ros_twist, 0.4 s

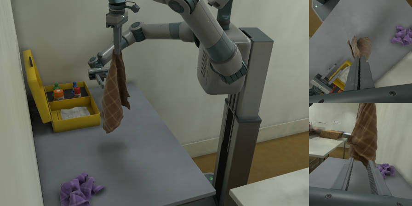R 595 -89 247, -25 97 -4, 97 25 0, 36. L 541 104 507, 0 0 -100, 40 92 0, 2. Base. Camera 572 1495 1045, -12 -86 -49, -99 12 4

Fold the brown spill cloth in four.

right_twist: {linear: {x: 0.000, y: 0.000, z: 0.000}, angular: {x: 0.00, y: 0.00, z: 0.00}}
right_gripper: {position: 0.036}
left_twist: {linear: {x: 0.000, y: -0.001, z: 0.000}, angular: {x: 0.01, y: 0.01, z: 0.68}}
left_gripper: {position: 0.003}
cmd_vel: {linear: {x: 0.000, y: 0.000}, angular: {z: 0.000}}
